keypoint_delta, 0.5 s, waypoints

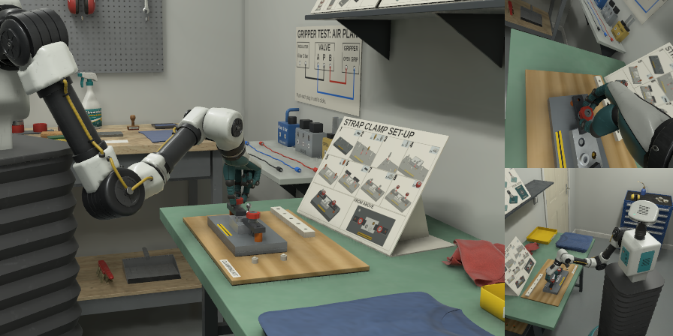R -37 388 1588, -1 100 0, 40 0 92, 24, tips 15 27 124, 24 66 126, 6 66 125, -9 40 58, -21 40 53. Base. Camera 481, 0 19 98, 100 0 0

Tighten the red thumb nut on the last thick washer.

R499500500490499538513499463t501512498i499493498m500495498r499502498l500500499 B500500500
